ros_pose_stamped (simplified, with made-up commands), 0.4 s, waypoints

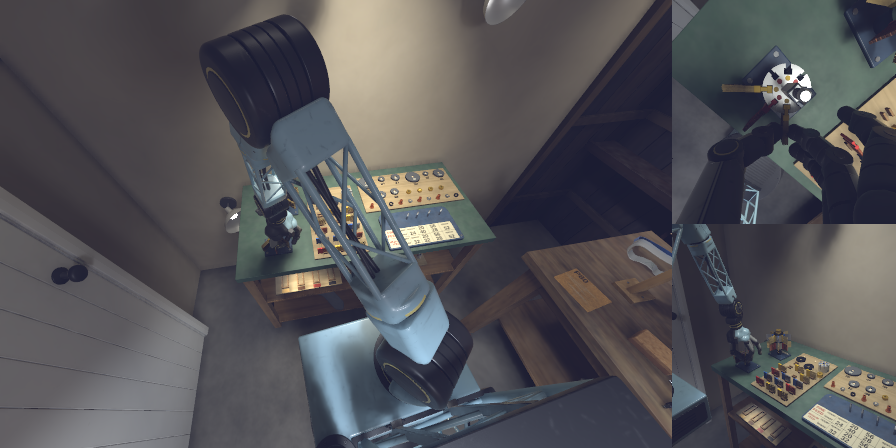R 597 239 97, 16 0 -99, 63 -77 10, 3, tips 0 -13 176, 30 79 178, 0 13 179, -30 19 178. Camera 13 184 904, 60 -16 -79, -26 -96 0
pose: {position: {x: 0.5966, y: 0.2392, z: 0.0974}, orientation: {x: 0.938, y: 0.338, z: 0.077, w: 0.028}}
gripper: {position: 0.0028}
thumb: {thumb_x: 0.0000, thumb_y: -0.0131, thumb_z: 0.1762}
index: {index_x: 0.0303, index_y: 0.0788, index_z: 0.1780}
middle: {middle_x: 0.0000, middle_y: 0.0130, middle_z: 0.1787}
ring: {ring_x: -0.0303, ring_y: 0.0187, ring_z: 0.1777}

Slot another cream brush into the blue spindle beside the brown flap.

pose: {position: {x: 0.5967, y: 0.2394, z: 0.0971}, orientation: {x: 0.938, y: 0.338, z: 0.077, w: 0.028}}
gripper: {position: 0.0226}
thumb: {thumb_x: 0.0000, thumb_y: -0.0253, thumb_z: 0.1746}
index: {index_x: 0.0303, index_y: 0.0795, index_z: 0.1781}
middle: {middle_x: 0.0000, middle_y: 0.0218, middle_z: 0.1778}
ring: {ring_x: -0.0303, ring_y: 0.0191, ring_z: 0.1779}
